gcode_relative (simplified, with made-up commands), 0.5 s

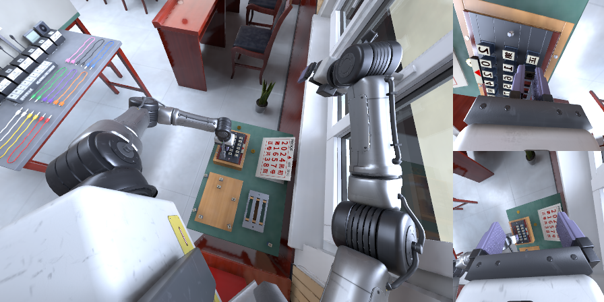R 633 205 517, 35 45 -82, 57 -80 -19, 94. L 368 334 105, -2 -11 -99, -67 74 -7, 16. Base. Head 57 68. Camera 191 48 875, 20 31 -93, 84 -54 0

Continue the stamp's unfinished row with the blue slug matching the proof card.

T2 G91 G1 X-1.0 Y-2.4 Z-2.9 A5.4 B-0.9 C0.0 S7.8
